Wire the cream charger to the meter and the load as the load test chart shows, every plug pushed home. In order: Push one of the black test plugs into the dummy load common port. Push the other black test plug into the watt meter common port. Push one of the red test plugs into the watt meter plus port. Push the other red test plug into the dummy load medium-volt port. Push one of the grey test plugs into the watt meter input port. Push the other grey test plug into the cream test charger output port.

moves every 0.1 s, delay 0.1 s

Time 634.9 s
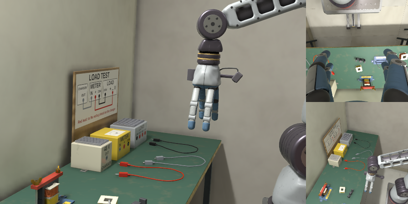C510 R536553491500600501469501405126t518426647i518574647m482574647r482426647e626464484

hold
B502500496
B507500486
B515500472
B523500458
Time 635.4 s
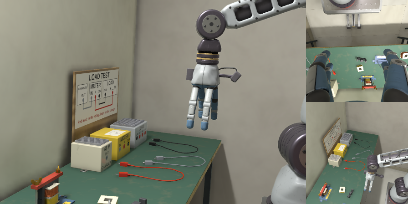C510 R535553497500600501466501406126t518426647i518574647m482574647r482426647e624464487

B530501446
B534503435
B538504427
B540506421
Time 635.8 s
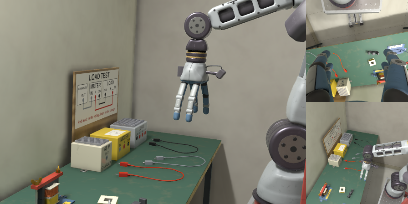C510 R530553524500600501450501413126t518426647i518574647m482574647r482426647e617464499

B541509418
B539511419
B536512422
B532512428
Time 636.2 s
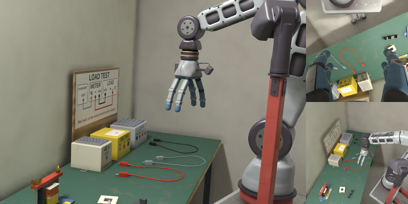C510 R531553557501600500432501427126t518426647i518574647m482574647r482426647e610464513

B527512437
B521511448
B515509461
B510506474
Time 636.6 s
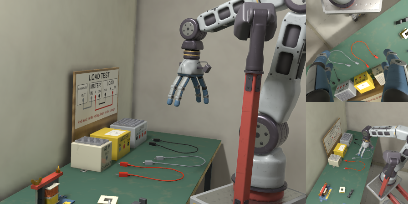C510 R535553578501600500422501438126t518426647i518574647m482574647r482426647e607464522

B504503488
hold
hold
hold
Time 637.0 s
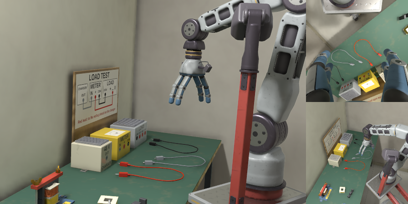C510 R536553580501600500420501440126t518426647i518574647m482574647r482426647e607464523

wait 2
R499502505t500503500i500497500m500497500r500503500
R497504510500499500500t500507500i500493500m500493500r500507500
R495507518500498500500t500510500i500490500m500490500r500510500
R494508523500497500500t500511500i500490500m500490500r500511500
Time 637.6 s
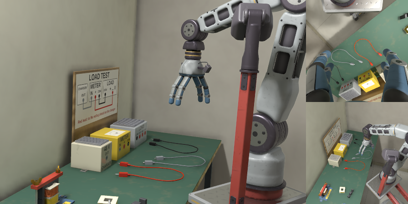C510 R536554582501600500421501439122t518431647i518569647m482569647r482431647e603463525

R492511530500497500500t500509500i500490500m500490500r500510500
R491513535500497500500t500507500i500489500m500489500r500511500
R490514539t500505500i500489500m500489500r500511500
R490514539501497500500t500505500i500489500m500489500r500511500
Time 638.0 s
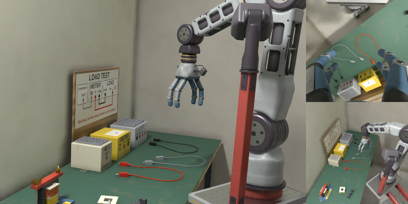C510 R533559595501600499424500436098t518442647i518556647m482556647r482444647e593462534

R489514539501497500500t500506500i500489500m500489500r500511500
R489514539501497501500t500507500i500489500m500489500r500511500
R489514539500498501500t500508500i500489500m500489500r500511500
R490514539501497500500t500509500i500489500m500489500r500511500
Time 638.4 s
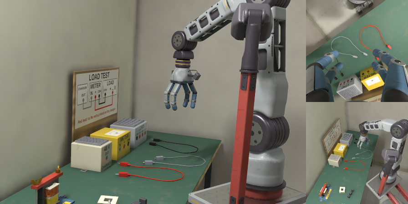C510 R529564611500600500426500433078t518450647i518543647m482543647r482457647e582463546

R490515539501497500500t500509500i500488500m500488500r500512500
R490514539501497500500t500509500i500488500m500488500r500512500
R489514539500497500500t500508500i500488500m500488500r500512500
R489514539500497500500t500509500i500494500m500494500r500506500
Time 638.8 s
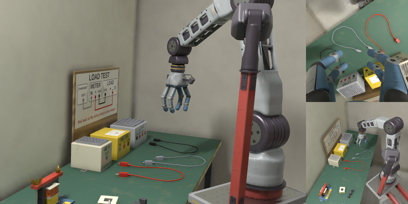C510 R525570626500600500429500430054t518461647i518530647m482530647r482470647e574466560

R490515539t500510500i500494500m500494500r500506500
R490515539501498500500t500511500
R490515539501497500500t500505499i500498499m500498499r500502499
R489515538501496501500t500509497i500485495m500485495r500515495
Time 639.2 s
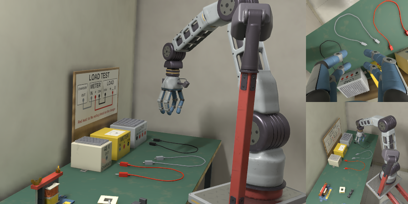C510 R522576642501600500431500427035t518472647i518523647m482523647r482477647e567472573

R490516538500497501500t500502500i500499500m500499500r500501500
R490518537500498500500t500502500i500500501m500500501r500500501
R491521536501498500500t500508498i500492497m500492497r500508497
R491523534501497500500t500502501i500503501m500503501r500496501
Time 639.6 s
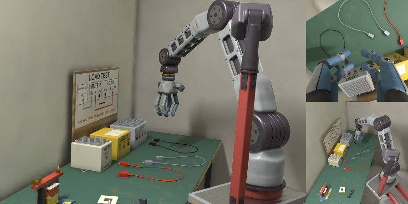C510 R518583657500600499434500425027t518476646i518519646m482519646r482481646e561480586

R492525533501497500500
R491528531500497500500
R491530529500497501500t500499500
R492531528500497501500r500499500
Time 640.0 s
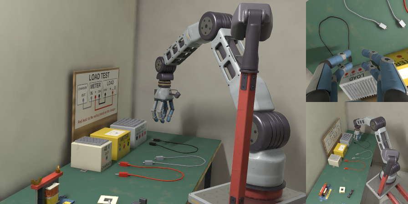C510 R515593670500600499437500422027t518478647i518521647m482521647r482479647e556490598

R493531526501497500500i500501500m500501500
R494531523501497500500
R495528519
R497523515500498501500
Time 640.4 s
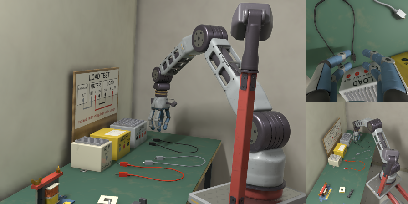C510 R512606680500600500441500420027t518478646i518522647m482522647r482478647e552501608

R497516510500498500500
R498511506
R498505503501499500500
hold
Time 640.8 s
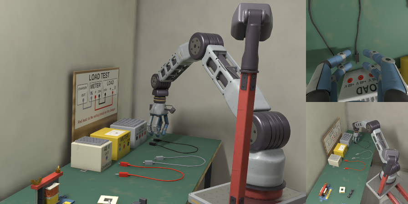C510 R512612684500600499442499418028t518478646i518522647m482522647r482478647e551505611

R500500500
hold
hold
R500510500500499500500t500503500i500497500m500497500r500503500
R500520500500497500500t500505498i500491497m500491497r500509497
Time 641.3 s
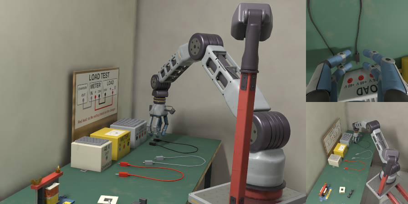C510 R512613685500600500443500418027t518479646i518522647m482522647r482479647e551505611

R499528500500497500500t500501500i500498500m500498500r500501500
R499525500500497500500t500503499i500495498m500495498r500505498
R499520499t500508498i500488496m500488496r500512496
R500513500t500499500i500500501m500500501r500500501
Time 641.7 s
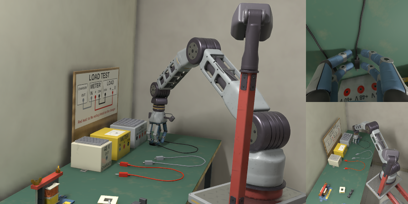C510 R511623684500600500446500416015t518484645i518514645m482514645r482485645e549510614

R500507500t500497501i500505502m500505502r500496502
Rt500495502m500507503r500493503
Ri500505501m500505501
Ri500503501m500504501r500496501
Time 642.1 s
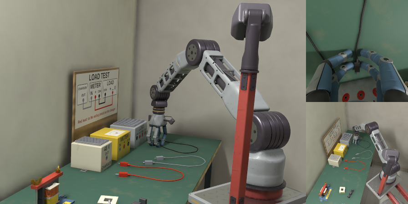C510 R511624684500600500446500416020t518482646i518518646m482518646r482483646e549511614

Ri500503501r500496501
Rt500502500i500497500m500497500r500503500
R501501500t500504500i500496500m500495500r500504500
Ri500495500
Rt500504500i500495500m500495500r500505500
Rt500504500i500495500m500495500r500505500
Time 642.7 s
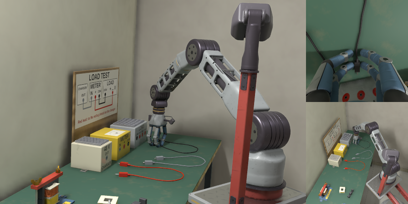C510 R511624684500600500446500416013t518485646i518515646m482515647r482485646e549511614

Rt500504500i500495500m500495500
Rt500504500i500495500m500499500r500499500
Rt500504500i500495500m500500499
Rt500504500i500495500r500499499
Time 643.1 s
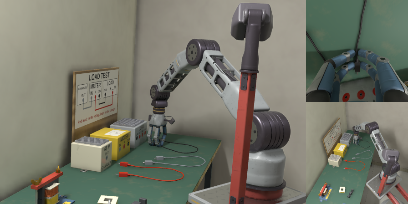C510 R511624684500600500446500416003t518490646i518509647m482514647r482486647e549510614

Rt500504500i500495500
R500499499t500505500i500495500
R500494498t500505500i500494500
R498487495500499500500t500506499i500493499
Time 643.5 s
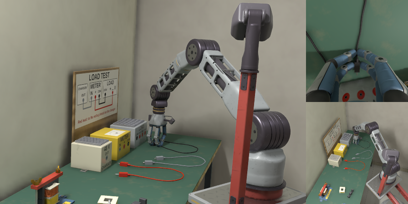C510 R511624684500600500446500416000t518492648i518507648m482514646r482485646e549510614

R496480493500496500500r500499500
R493478486500491500500t500516492i500478488m500482493r500518493
R490480477500487499500t500528483i500462473m500466480r500534481
R486487471500486499500t500536474i500452459m500456468r500544469
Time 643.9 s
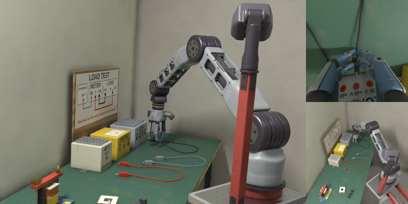C510 R509617680500600500453500412000t518493648i518506648m482512646r482487646e549504609

R486495472500487499500
R488500479499490499500i500456462m500457469
R490502487499494500500r500541470
R493502494499497500500
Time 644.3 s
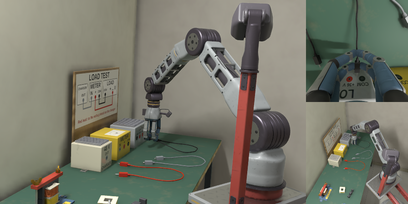C510 R504614670502600499468500405000t519494647i518504647m482512645r482489645e546500604

R497502498500499500500
hold
R500500500
hold
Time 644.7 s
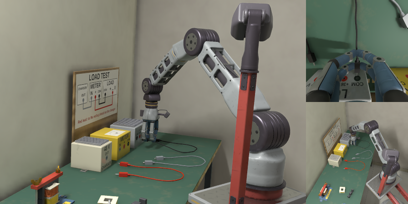C510 R503615669502600499470500405000t519494647i518504647m482512645r482489645e545501604

R499499500
R496499502499497498500
R493499503499495496500
R491500504499496496500
R491500503
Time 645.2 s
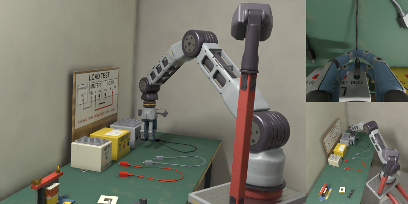C510 R500615670505600498474500403000t519494647i518504647m482512645r482489645e543503605

R491500503
R490500502
R490500503
R490500503
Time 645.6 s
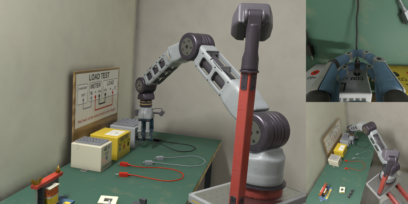C510 R497615672506600498474500403000t519494647i518504647m482512645r482489645e541506606

R490499503
R490500502
R492499502
hold
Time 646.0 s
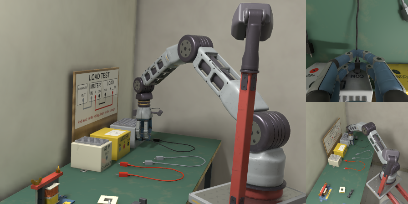C510 R496615672507600497474499403000t519494647i518504647m482512645r482489645e540507606

hold
R498499501
R502499499
R502499499
hold
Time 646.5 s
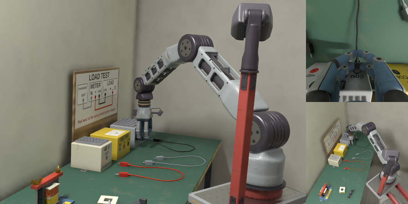C510 R496615672506600498474500403000t519494647i518504647m482511645r482488645e541506606

hold
R499500500t500530479i500460468m500461474r500538475
Rt500513490i500480486m500478488r500521489
R499500500t500492498i500507498m500501499r500499499
R499499500t500484499i500518500m500510501r500490501
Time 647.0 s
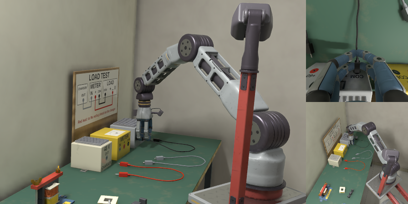C510 R496615672506600498474500403000t519493645i518504645m482512646r482487645e541506606

R499498500t500483501i500522501m500512501r500489501
R500496500t500489501m500512501r500489501
R502491501t500497501i500507501m500505501r500495501
R505486503i500500501m500501500r500500501
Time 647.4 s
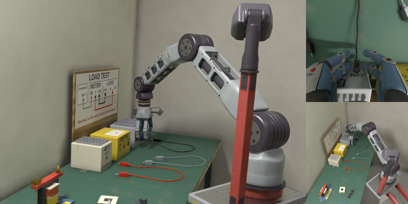C510 R496613672506600498474500403031t519477646i518524646m482524647r482476646e541506605

R511483512m500498500
R516485522500501501500i500498500r500502500
R522489535501502502500
R525494543501503502500
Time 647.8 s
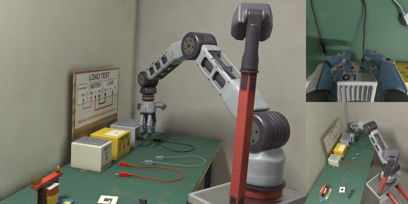C510 R502607680504600499473500404028t519478647i518522647m482522647r482478647e545505608

R527500547501503502500
R525504547500503502500
R523508541501503502500
R519512534501503502500
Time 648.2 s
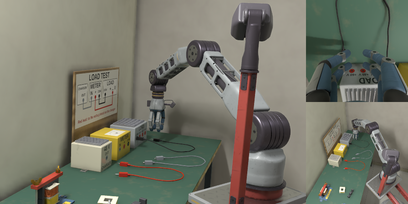C510 R513608698502600499469499405028t519478647i518522647m482522647r482478647e551514618

R514512524501503502500
R510512517
R505506508
hold
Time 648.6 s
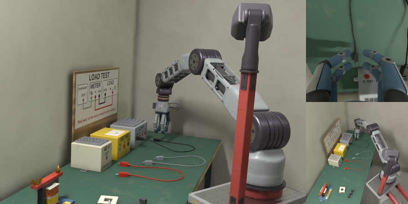C510 R517612705500600499466499406028t519478647i518522647m482522647r482478647e553520623

hold
hold
R500510500500499500500t500502500i500498500m500498500r500502500
R500520500500497500500t500503499i500496499m500497499r500504499
R500527500500497500500t500510496i500486495m500486495r500514495
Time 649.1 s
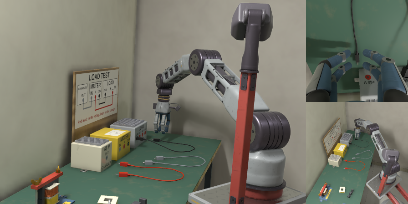C510 R517614705500600500467500406027t519479647i518521647m482521646r482479647e553522623

R500524500500497500500t500502500i500498500m500498500r500501500
R500519501t500506499i500492498m500492498r500508498
R500513501t500496502i500506503m500505503r500494503
R500507500
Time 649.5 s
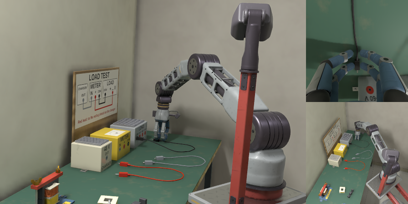C510 R517623705500600499470499404013t519485645i518514645m482514645r482486645e552526625

Rm500505502
hold
Rr500497500
hold
Rt500503500i500497500m500496500r500503500
Rt500504500i500495500m500495500
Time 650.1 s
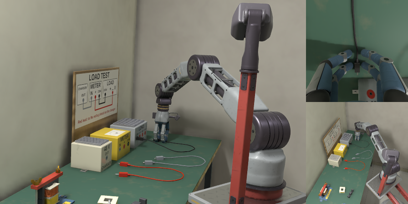C510 R517624705500600500470500405020t519481646i518518646m482519647r482481646e552526625

R500502500t500504500
Rt500504500i500495500m500495500r500505500
Rt500504500i500495500m500495500r500505500
Rt500504500i500495500m500495500
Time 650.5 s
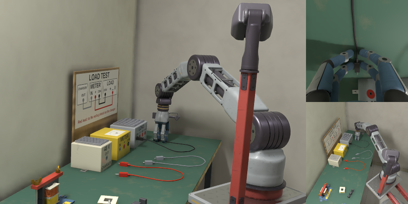C510 R517624705500600500470499405011t519486646i518513647m482514647r482485647e552526625

Rt500504500i500495500m500499500r500499500
Rt500504500i500495500r500500499
Rt500504500i500495500m500500499
Rt500504500i500495500
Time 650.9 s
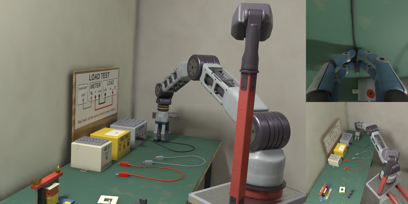C510 R517624705500600499470499405001t519491646i518508647m482513647r482485647e552526625

R500498500t500505500i500494500
R500492499t500506500r500500501
R499482495t500507499i500493499
R497471490t500504499i500495498m500499500r500501500
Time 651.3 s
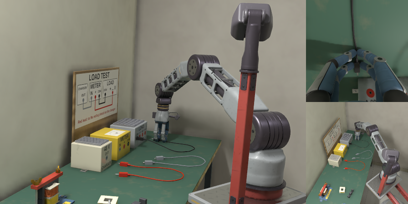C510 R517622705500600499470499405000t519492648i518507649m482514647r482485647e552524624

R493467480t500517491i500476487m500480491r500520491
R489468467t500528482i500460472m500464479r500537478
R485476455t500536474i500451458m500455467r500545467
R483485448i500453460r500544468
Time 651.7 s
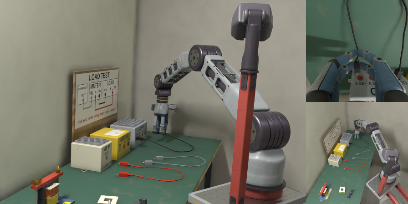C510 R514610695500600500470500405000t519495647i518504647m482511646r482488646e552509615

R482495446t500532477
R482498445500501499500m500457469
R483500445i500454461
R482499445
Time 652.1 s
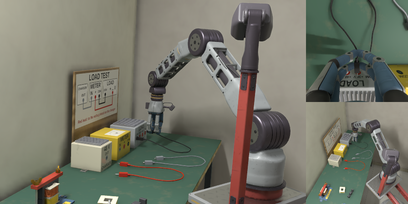C510 R506608674501600500470501405000t519496646i518505647m482511645r482488646e549497602

R482501445499500500500
R482502445
R483507451499500499500
R485512461
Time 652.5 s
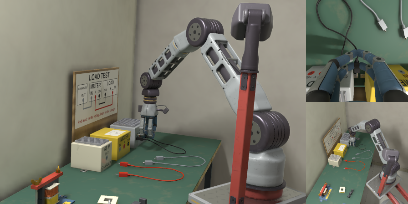C510 R499608652501600500470500405000t519496646i518505647m482511645r482488646e545490591

R489516474
R493516486
R497513496
hold
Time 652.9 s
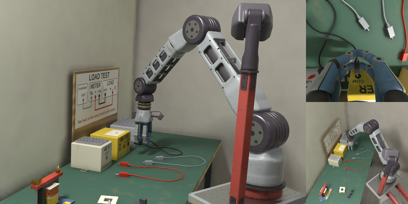C510 R494614643502600500470500405000t519496646i518505647m482511645r482488646e542491590

R500501500
hold
hold
hold
R497499501499500498500
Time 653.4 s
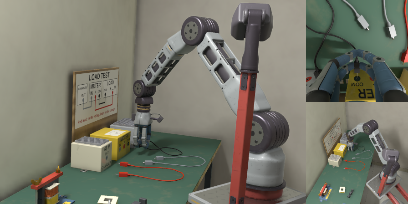C510 R494615643502600500470500405000t519496646i518505647m482511645r482488646e542491590

R495499502498500495500
R493499502498500493500
R494499501498500493500
R493499501
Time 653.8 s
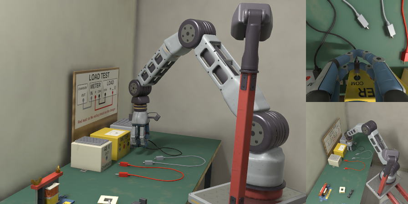C510 R492614643509600497470500405000t519496646i518505647m482511645r482488646e538495591

R493500502
R492500502
R490500503
R490500503
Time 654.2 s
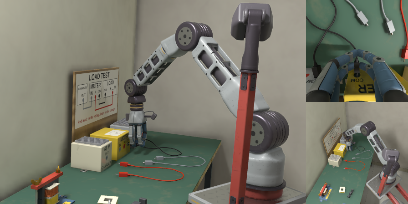C510 R489614644510599496469500405000t519496646i518505647m482511645r482488646e536497592

R490500503
R490500502
R491500502
R492500502
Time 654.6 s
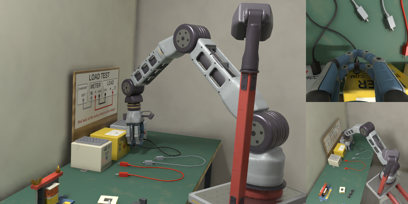C510 R487614645511599496469499405000t519496646i518505647m482510645r482488646e535498593

hold
hold
R498500501
R502500499
R502500499
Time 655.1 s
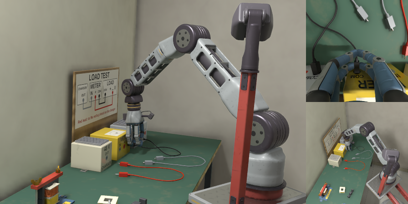C510 R487614645511599496469500405000t519496646i518505647m482510645r482487646e535498592

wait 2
Rt499529480i500458466m500462473r500540473
R499500500t499511491i500478484m500479488r500523487
Rt500490499i500506497m500502499r500500499
R499500500t500483500i500517499m500511501r500491500
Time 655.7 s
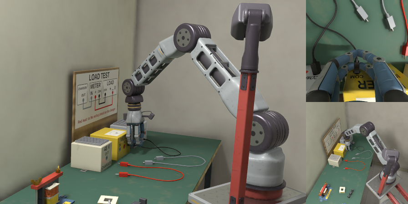C510 R487614645510599496469500405000t518493645i518505646m482511645r482486646e535498592

R499498500i500520501m500513502r500490501
R500496500i500515502m500512502r500490501
R502491498t500496501i500506501m500505501r500496501
R503486495
